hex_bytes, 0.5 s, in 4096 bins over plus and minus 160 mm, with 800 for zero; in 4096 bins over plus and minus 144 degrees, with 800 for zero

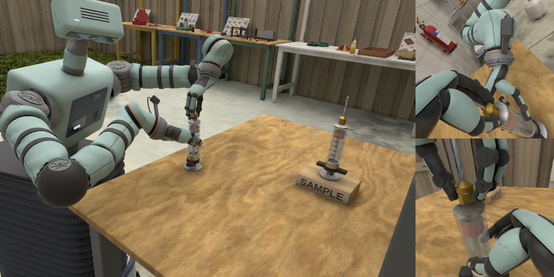R -23 390 874, 40 62 68, 86 0 -51, 17, tips 12 19 104, 12 59 105, 6 38 52. L -21 304 876, -3 100 0, 42 1 91, 18, tips 12 -23 104, 20 -54 105, 5 -53 105. Base. Camera 480, 2 39 92, 100 -5 0

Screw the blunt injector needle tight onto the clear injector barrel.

8037FF804800800800F9380080080080080080080080080080B8037FC80C7ED48CB2A7FD7EE800800800800800800800800800800
